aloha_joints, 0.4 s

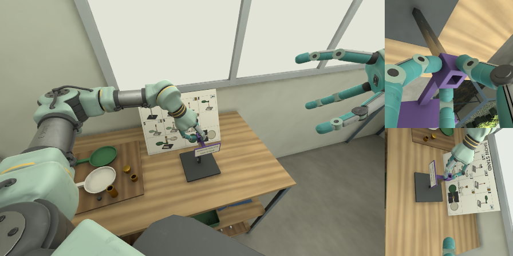R joints 81 35 -38 96 -95 106 -164, 465 -73 1353, -9 84 -54, 95 24 20, 142, tips 0 -82 147, 71 41 147, -71 41 147. L joints 83 56 -87 109 -116 72 45, 534 213 1058, 30 -36 -88, 95 24 22, 26, tips 0 18 149, 15 -9 147, -22 -17 148. Torso joints 478. Base. Head 25 42. Camera 103 36 1520, 67 31 -67, 42 -91 0
[1.452, 0.977, -1.518, 1.908, -2.022, 1.248, 0.786, 0.18, 0.000, 0.018, 0.149, 0.015, -0.009, 0.147, -0.022, -0.017, 0.148, 1.420, 0.613, -0.662, 1.679, -1.651, 1.858, -2.857, 1.00, 0.000, -0.082, 0.147, 0.071, 0.041, 0.147, -0.071, 0.041, 0.147, 0.478, 0.000, 0.000, 0.000, 0.437, 0.732]

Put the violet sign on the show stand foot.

[1.435, 0.977, -1.519, 1.907, -2.032, 1.234, 0.792, 0.08, 0.000, 0.010, 0.146, 0.015, -0.009, 0.147, -0.015, -0.008, 0.145, 1.418, 0.614, -0.662, 1.681, -1.651, 1.856, -2.857, 1.00, 0.000, -0.082, 0.147, 0.071, 0.041, 0.147, -0.071, 0.041, 0.147, 0.478, 0.000, 0.000, 0.000, 0.440, 0.731]
